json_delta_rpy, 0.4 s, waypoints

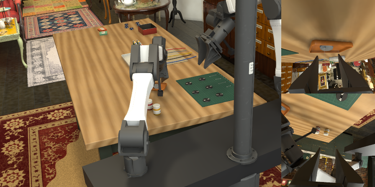R 405 -171 965, 3 77 -63, -99 -5 -11, 36. L 624 -62 838, 73 -23 -64, 31 95 1, 46. Camera -771 611 1526, 83 -35 -43, -43 -90 -9

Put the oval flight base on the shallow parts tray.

{"right": {"position": {"x": -0.1, "y": -0.2, "z": -0.1}, "rotation": {"roll": 0.1, "pitch": 0.1, "yaw": 0.0}}, "left": {"position": {"x": -37.3, "y": 14.2, "z": 53.0}, "rotation": {"roll": -0.5, "pitch": -0.5, "yaw": -0.3}, "grip": 0.73}}
